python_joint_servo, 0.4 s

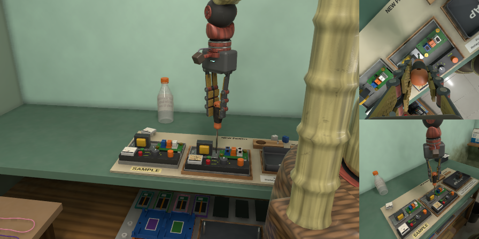R joints -11 15 37 93 0 35 71, 555 102 1054, -1 0 -100, -87 -50 1, 26. Torso joints 395. Base. Camera -277 392 1375, 91 -19 -37, -21 -98 -1
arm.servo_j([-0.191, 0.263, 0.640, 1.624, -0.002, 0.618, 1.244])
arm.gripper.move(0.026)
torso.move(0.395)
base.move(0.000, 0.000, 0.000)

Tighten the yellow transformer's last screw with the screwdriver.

arm.servo_j([-0.192, 0.266, 0.644, 1.622, 0.001, 0.610, 2.107])
arm.gripper.move(0.016)
